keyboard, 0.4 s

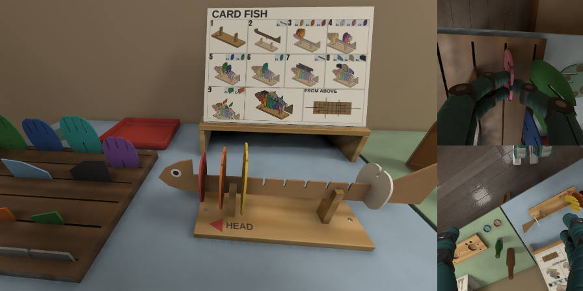R 276 -202 -15, 0 100 0, -85 0 53, 126, tips 0 -75 146, 12 74 147, -12 74 147. L -624 212 380, 1 99 15, 8 -15 99, 0, tips 0 9 146, 12 -8 147, -12 -8 147. Base. Head 32 32. Camera 283, 0 53 85, 100 0 0

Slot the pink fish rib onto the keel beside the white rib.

L> r45 thumb 0 -7 -4 index 0 5 -2 middle 0 5 -2
